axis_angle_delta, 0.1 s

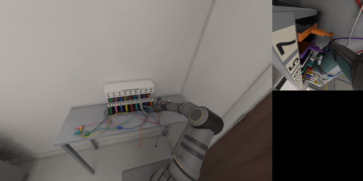R 547 -18 917, 55 84 1, -5 4 -100, 3, tips 15 28 90, 15 49 92, 6 37 53. Base. Camera 25 140 1504, 79 -17 -59, -21 -98 0

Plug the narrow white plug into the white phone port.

position: 0.0 0.0 0.0; rotation: -0.50 0.12 0.85 0.1; gripper: 0.0; thumb: 0.1 0.9 -0.4; index: 0.2 -0.9 -0.5; middle: 0.0 0.0 0.0
base: 0.0 0.0 0.0
